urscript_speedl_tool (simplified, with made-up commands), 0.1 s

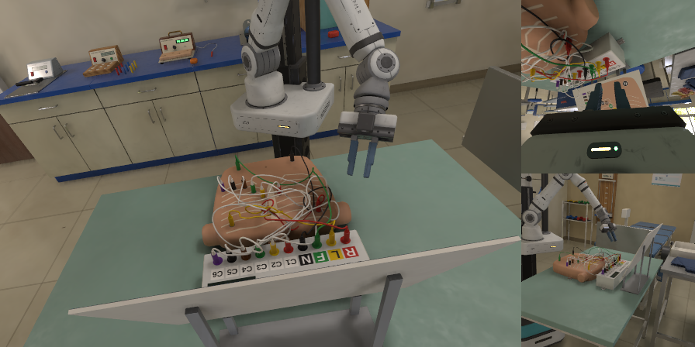R 155 399 479, -29 71 -64, 91 0 -42, 22. Base. Camera 1374, -9 62 78, 99 14 0

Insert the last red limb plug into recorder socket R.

speedl(in_tool([-0.049, -0.002, -0.051, 0.00, 0.00, 0.00]), a=5)
rq_move(204)
set_base([0.000, 0.000, 0.00])
